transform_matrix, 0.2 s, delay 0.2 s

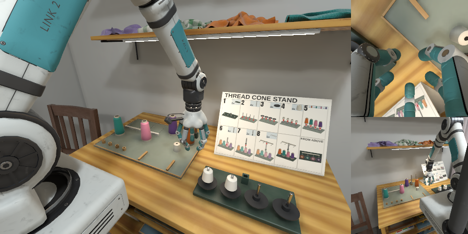R 529 -101 115, -1 0 -100, 98 -19 -1, 54, tips 0 -35 147, 34 -10 147, 21 29 147, -20 28 147, -34 -11 147. Base. Camera 11 -301 490, 80 43 -42, 46 -89 -3
matrix: 0.188 0.982 -0.009 0.529 0.982 -0.188 -0.002 -0.101 -0.004 -0.008 -1.000 0.115; gripper: 0.054; thumb: 0.000 -0.035 0.147; index: 0.034 -0.010 0.147; middle: 0.021 0.029 0.147; ring: -0.020 0.028 0.147; little: -0.034 -0.011 0.147
base: 0.000 0.000 0.000

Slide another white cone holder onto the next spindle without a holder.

matrix: 0.277 0.961 0.002 0.575 0.961 -0.277 -0.002 -0.020 -0.001 0.002 -1.000 0.098; gripper: 0.055; index: 0.034 -0.011 0.147; ring: -0.020 0.029 0.146
